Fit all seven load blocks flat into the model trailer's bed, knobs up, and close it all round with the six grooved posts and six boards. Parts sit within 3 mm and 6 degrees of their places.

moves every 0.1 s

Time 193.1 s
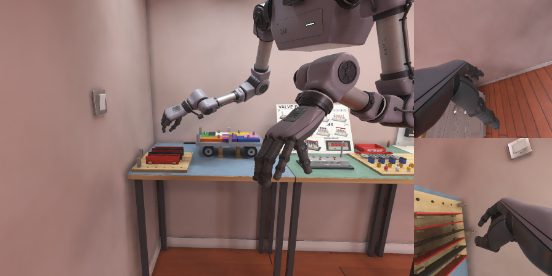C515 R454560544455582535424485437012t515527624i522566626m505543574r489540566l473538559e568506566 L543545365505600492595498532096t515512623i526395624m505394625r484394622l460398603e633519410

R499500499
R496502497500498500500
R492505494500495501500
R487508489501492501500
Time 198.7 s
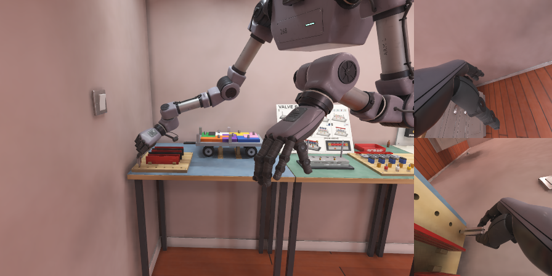C515 R423584519436577503476484404003t514533624i521558626m505544563r488542556l472540551e528510541 L543545365505600492595498532096t515512623i526395624m505394625r484394622l460398603e633519410

R500479500
R500474500
R500470499
R500473500
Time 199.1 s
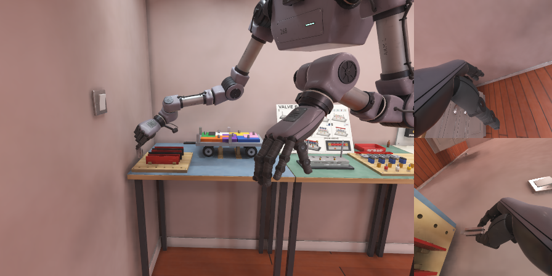C515 R423573519436577503476484404003t514533624i521558626m505544563r488542556l472540551e533511546 L543545365505600492595498532096t515512623i526395624m505394625r484394622l460398603e633519410

R500479500
R500487500
hold
hold
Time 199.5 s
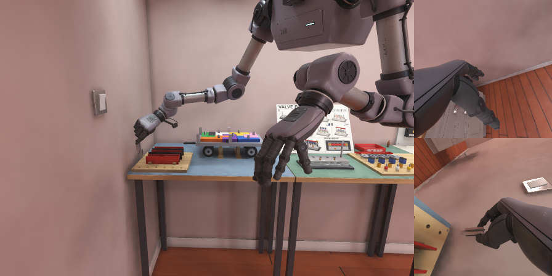C515 R423568519436577503476484404003t514533624i521558626m505544563r488542556l472540551e535510548 L543545365505600492595498532096t515512623i526395624m505394625r484394622l460398603e633519410

hold
R505500502500504500500
R511500505500509500500
R520502509500514500500
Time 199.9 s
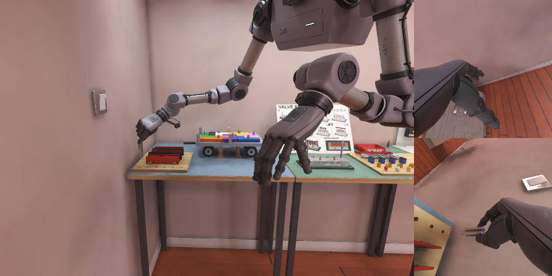C515 R427568521437577508468484407003t514533624i521558626m505544563r488542556l472540551e539511549 L543545365505600492595498532096t515512623i526395624m505394625r484394622l460398603e633519410

R526501511500519500500
R530500512500522500500
R531500512500522501500
R532500511500522501500
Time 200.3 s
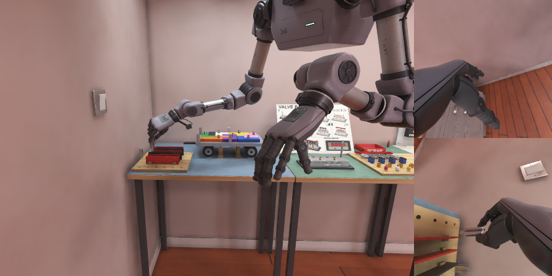C515 R440568527443577527441484421003t514533624i521558626m505544563r488542556l472540551e556516548 L543545365505600492595498532096t515512623i526395624m505394625r484394622l460398603e633519410

R535500510500522501500
R538500508500522501500
R544501506500522501500
R551501504500523501500
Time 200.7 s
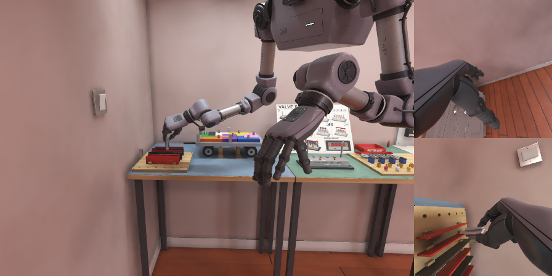C515 R458568531454577544419483444003t514533624i521558626m505544563r488542556l472540551e573517545 L543545365505600492595498532096t515512623i526395624m505394625r484394622l460398603e633519410

R554501502501522500500
R554500500501520500500
R555500500500520500500
R553501500500519500500
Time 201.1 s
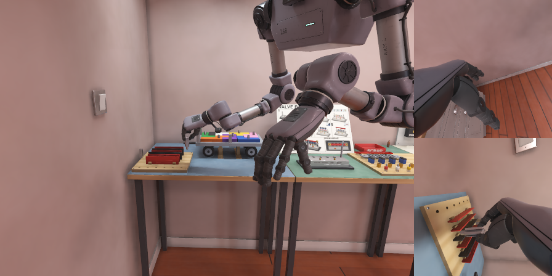C515 R482568531469577555406482471003t514533624i521558626m505544563r488542556l472540551e592515538 L543545365505600492595498532096t515512623i526395624m505394625r484394622l460398603e633519410

R548501500501517500500
R541501500501515500500
R529501501500511500500
R519500501500507500500
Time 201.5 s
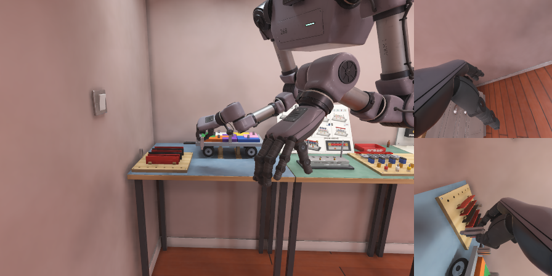C515 R498568532479577560402482489003t514533624i521558626m505544563r488542556l472540551e604512530 L543545365505600492595498532096t515512623i526395624m505394625r484394622l460398603e633519410

R510500500500504499500
hold
hold
hold
B499500500
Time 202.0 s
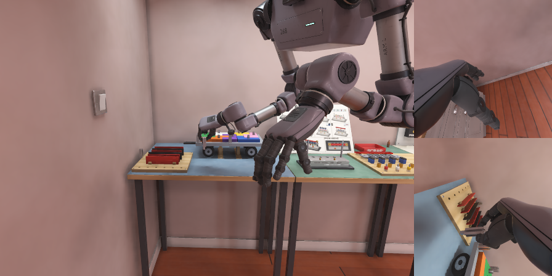C515 R499568531481577561402483492003t514533624i521558626m505544563r488542556l472540551e606512528 L543545365505600492595498532096t515512623i526395624m505394625r484394622l460398603e633519410

B493503500
B481508500
B468514500
B457519500
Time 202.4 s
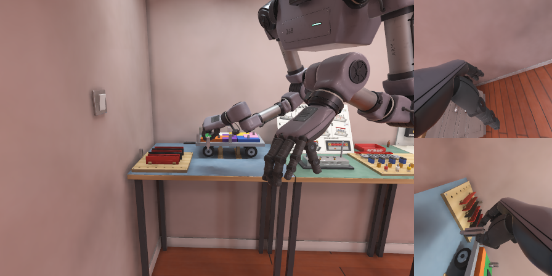C515 R507568531481577561402483492003t514533624i521558626m505544563r488542556l472540551e614512528 L550545365505600492595498532096t515512623i526395624m505394625r484394622l460398603e641519410

B450522500
B445524499
B444525499
B445525500
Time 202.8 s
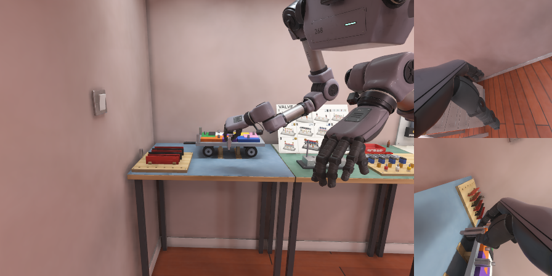C515 R533568530482577561402483492003t514533624i521558626m505544563r488542556l472540551e639512526 L576545364505600492595498532096t515512623i526395624m505394625r484394622l460398603e666519409

B449523500
B456519500
B465515500
Rt503509498m500501499r500501500 B477510500
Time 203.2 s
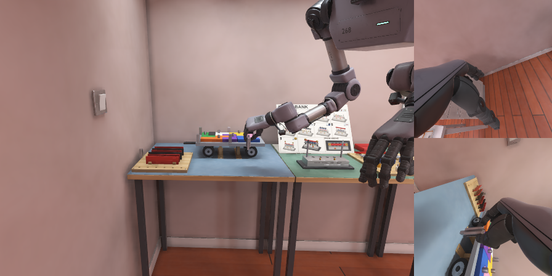C515 R554568529482577561402483492003t514533624i521558626m505544563r488542556l472540551e661512525 L597545363505600492595498532096t515512623i526395624m505394625r484394622l460398603e687519408

B490505500
hold
hold
hold
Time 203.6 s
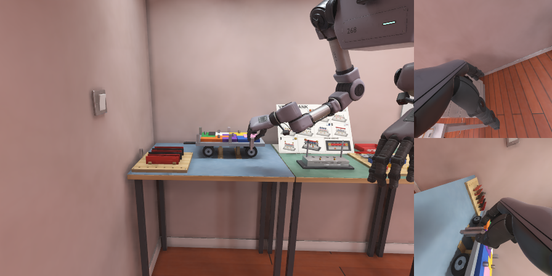C515 R556568529481577561402483492004t515533625i521558626m505545562r488543556l472540551e663512525 L600545362505600492595498532096t515512623i526395624m505394625r484394622l460398603e690519408

hold
hold
hold
R504498506500502500500
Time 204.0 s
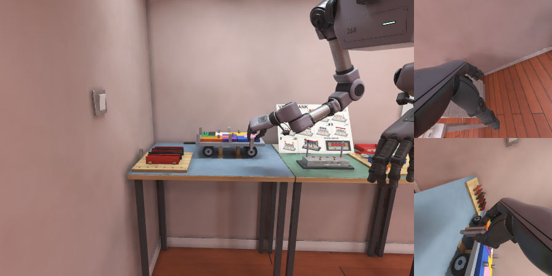C515 R557568529482577561402483492004t515533625i521558626m505545562r488543556l472540551e663512525 L600545362505600492595498532096t515512623i526395624m505394625r484394622l460398603e690519408

R509496514500505500500
R515494524500508500500
R520492532500510500500
R525491540500513500500
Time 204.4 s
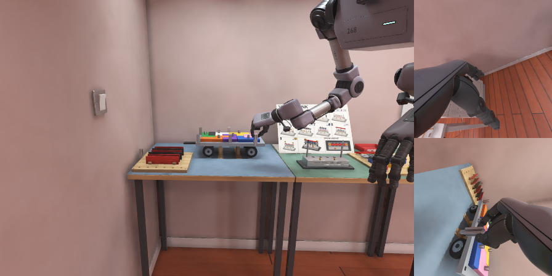C515 R564565540489578562402483505004t515533625i521558626m505545562r488543556l472540551e666508532 L600545362505600492595498532096t515512623i526395624m505394625r484394622l460398603e690519407

R528490543501514500500
R525493540501513501500
R521498534501512500500
R515505524500509500500
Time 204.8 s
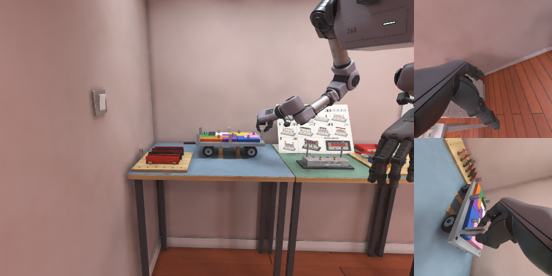C515 R575563557501577563404482522004t515533625i521558626m505545562r488543556l472540551e669501546 L600545362505600492595498532096t515512623i526395624m505394625r484394622l460398603e690519407

R508509512500505500500
R504507504
hold
hold
hold
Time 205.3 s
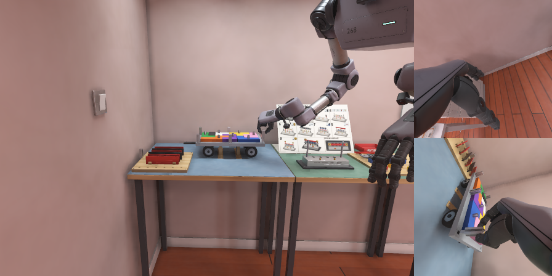C515 R577566558502577563405482525004t515533625i521558626m505545562r488543556l472540551e669500548 L600545362505600492595498532096t515512623i526395624m505394625r484394622l460398603e690519408

hold
hold
Rt501509497
R499500500
hold
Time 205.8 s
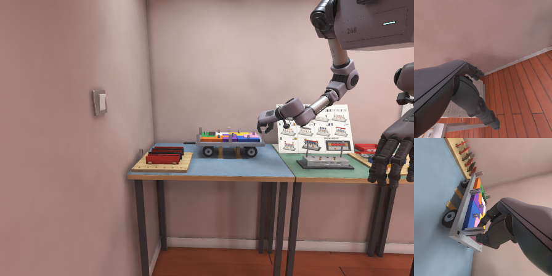C515 R576566558502577563405482525003t514533624i521558626m505545562r488543556l472540551e669500548 L600545362505600492595498532096t515512623i526395624m505394625r484394622l460398603e690519408

hold
hold
R500502500501499499500
R499503499502498498500
R499503499
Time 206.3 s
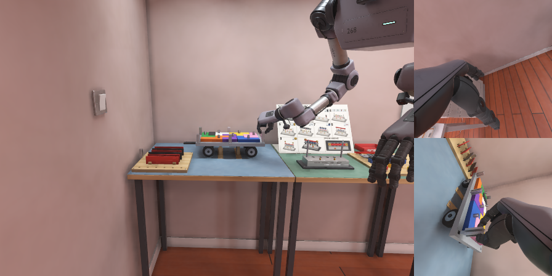C515 R576566558502576565404483523003t514533624i521558626m505545562r488543556l472540551e669501547 L600545362505600492595498532096t515512623i526395624m505394625r484394622l460398603e690519408

R500503500
R501503500
R500503500
R500503500
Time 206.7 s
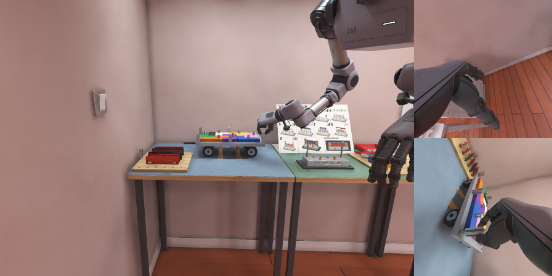C515 R576568558502576565404483523003t514533624i521558626m505545562r488543556l472540551e668501547 L600545362505600492595498532096t515512623i526395624m505394625r484394622l460398603e690519408

R500503500
hold
hold
R501502500
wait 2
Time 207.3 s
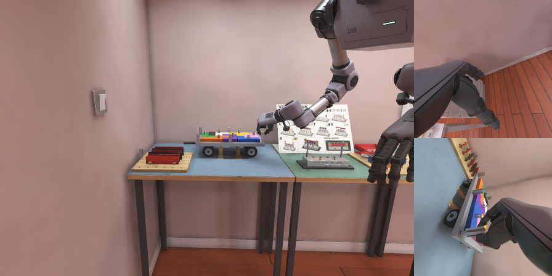C515 R576568558502576565404483523003t513534624i521558626m505545562r488543556l472540551e668501547 L600545362505600492595498532096t515512623i526395624m505394625r484394622l460398603e690519408

R501498500t504508498
R501494500
R500494500
hold
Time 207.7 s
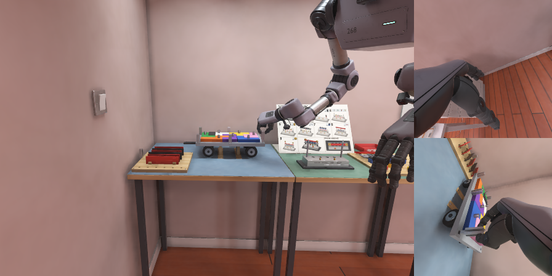C515 R576566558503576565404484523003t515533624i521558626m505545562r488543556l472540551e669501547 L600545362505600492595498532096t515512623i526395624m505394625r484394622l460398603e690519408

hold
hold
hold
R501501501500499501500
R501502501499499501500
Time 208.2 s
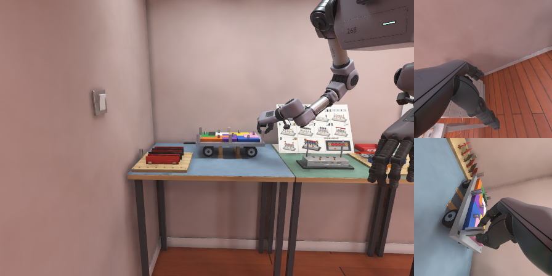C515 R576566559501576565404483522003t515533624i521558626m505545562r488543556l472540551e669500548 L600545362505600492595498532096t515512623i526395624m505394625r484394622l460398603e690519408

R501503501
R500503500
R500502500
R500503500
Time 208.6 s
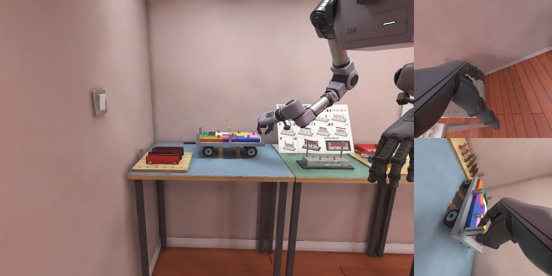C515 R576568559501577564404483522003t515533624i521558626m505545562r488543556l472540551e669500548 L600545362505600492595498532096t515512623i526395624m505394625r484394622l460398603e690519408

R500503500
R500503500
hold
hold
hold
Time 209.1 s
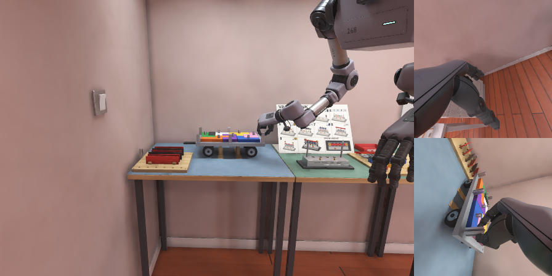C515 R576569559501577564404483522003t515533624i521558626m505545562r488543556l472540551e669500548 L600545362505600492595498532096t515512623i526395624m505394625r484394622l460398603e690519408

R500503500
R500506500
R500508500
R500507499
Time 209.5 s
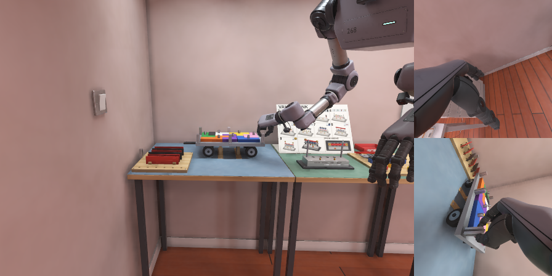C515 R576571559501577564404483522003t515533624i521558626m505545562r488543556l472540551e668501547 L600545362505600492595498532096t515512623i526395624m505394625r484394622l460398603e690519408

hold
R500501500
hold
hold
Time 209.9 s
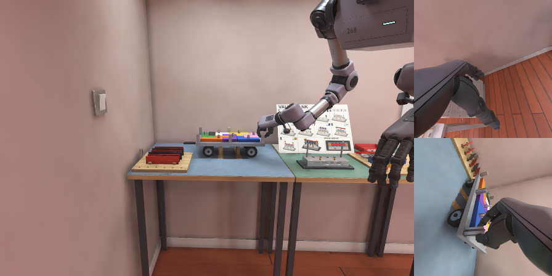C515 R576572559501577564404483522003t515533624i521558626m505545562r488543556l472540551e668501547 L600545362505600492595498532096t515512623i526395624m505394625r484394622l460398603e690519408

Rt501506498i499493497
Rt501502499i500498499
Rt500499500i500501500
hold
Rt500499500i500501500
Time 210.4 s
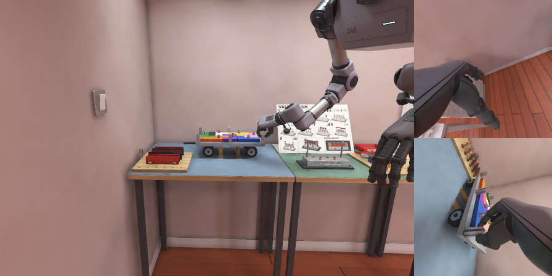C515 R576572559501577564404483522006t514532624i522559626m505545562r488543556l472540551e668501547 L600545362505600492595498532096t515512623i526395624m505394625r484394622l460398603e690519408

Ri500501500
Rt500497500i500503500
Rt501495500i501507500m500499503r500499503l500499502
Ri501505500m500499506r500499505l500499504
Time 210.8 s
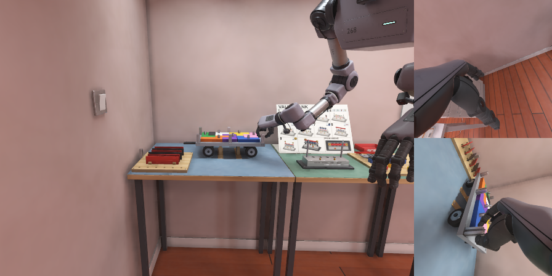C515 R576572559501577564404483522011t515528624i522564626m505545564r488542558l472539552e668501547 L600545362505600492595498532096t515512623i526395624m505394625r484394622l460398603e690519408

Rt500498500r500499505l500499504
Rm500500506r500499505l500499505
Rm500500506r500499505l500499504
Rr500499504l500499504
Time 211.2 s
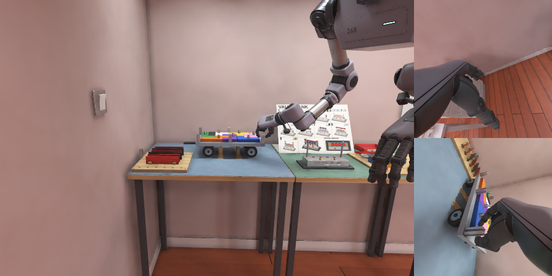C515 R576572559501577564404483522013t515527624i522565626m505544572r489541564l473538558e668501547 L600545362505600492595498532096t515512623i526395624m505394625r484394622l460398603e690519408

Rm500499503
Rr500499501
R500499500
R500493500
R500485500
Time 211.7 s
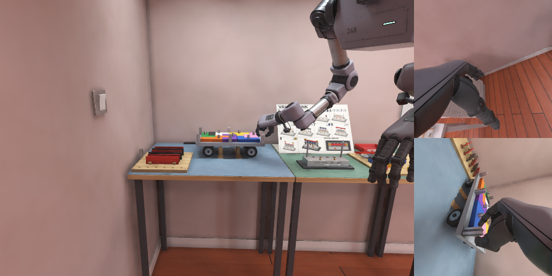C515 R577570559501577564404483523012t515527624i522565626m505543574r489540566l473538560e668501547 L600545362505600492595498532096t515512623i526395624m505394625r484394622l460398603e690519408

R500474500
R499466500500499500500
R494463498501497500500
R487464496501495499500
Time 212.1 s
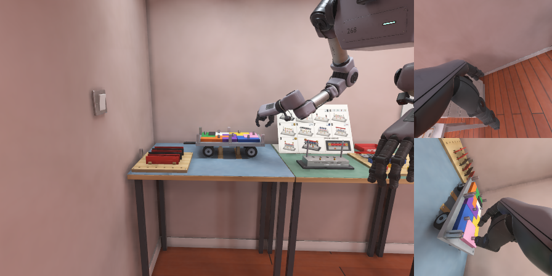C515 R575555558499577564403483519012t515527624i522565626m505543574r489540566l473538560e670497552 L600545362505600492595498532096t515512623i526395624m505394625r484394622l460398603e690519407

R478475494500491499500
R472487492500488498500
R466497490501486498500
R463505489501485498500
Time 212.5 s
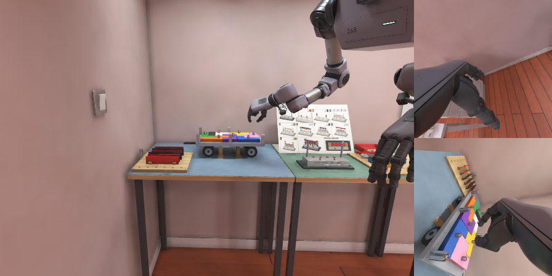C515 R561551554490576564401486502012t515527624i522565626m505543574r489540566l473538560e663498557 L600545362505600492595498532096t515512623i526395624m505394625r484394622l460398603e690519408

R463509489501484498500
R463510490500483498500
R463511489500484498500
R462510489501484498500
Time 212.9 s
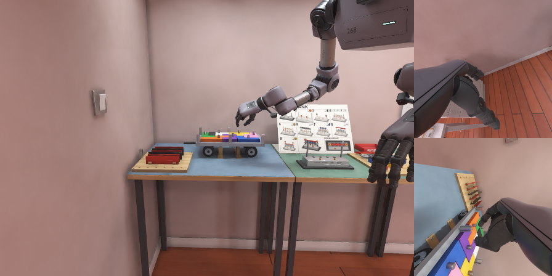C515 R545555550478576561403490478012t515527624i522565626m505543574r489540566l473538560e652503559 L600545362505600492595498532096t515512623i526395624m505394625r484394622l460398603e690519408

R463510488501484498500
R464510490501484498500
R467509491500486499500
R472507492500488499500
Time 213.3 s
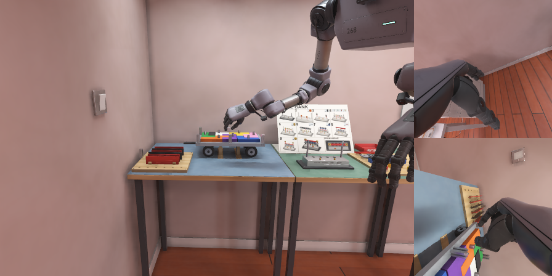C515 R529559545467576556410493457012t515527624i522565626m505543574r489540566l473538560e641507558 L600545362505600492595498532096t515512623i526395624m505394625r484394622l460398603e690519408

R481505494500491499500
R487503496500494499500
R493501498500497500500
hold
